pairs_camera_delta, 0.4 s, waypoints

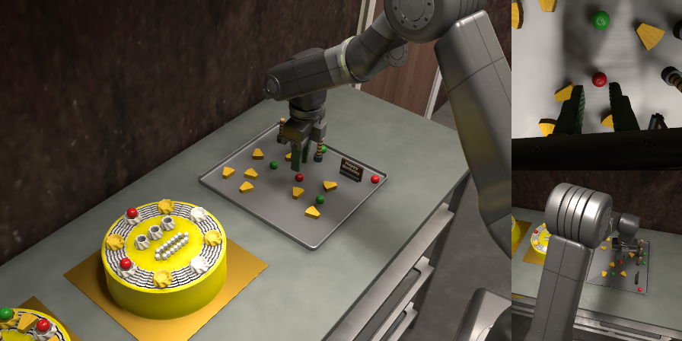R 96 -20 1201, -4 77 64, 51 -54 68, 25. Base. Camera 813, 3 -77 -64

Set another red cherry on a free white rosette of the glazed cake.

position x=+5 y=+7 z=+10 rotation rx=+0.0 ry=+0.1 rz=-0.2 | base forward=+0 left=+0 turn_left=+0.0
